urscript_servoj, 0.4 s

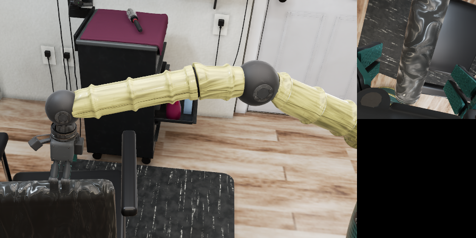R joints 120 -10 10 40 -5 -74 7, 1021 -14 893, 10 0 -99, 12 -99 2, 112. Torso joints 403. Camera 696 780 1700, 2 -81 -59, -100 -7 6
servoj([2.0908, -0.1721, 0.1680, 0.6931, -0.0919, -1.2921, 0.1263])
rq_move(0)
set_torso([0.403])

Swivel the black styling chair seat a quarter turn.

servoj([1.9493, -0.1731, 0.1720, 0.5304, -0.0946, -1.4148, 0.0623])
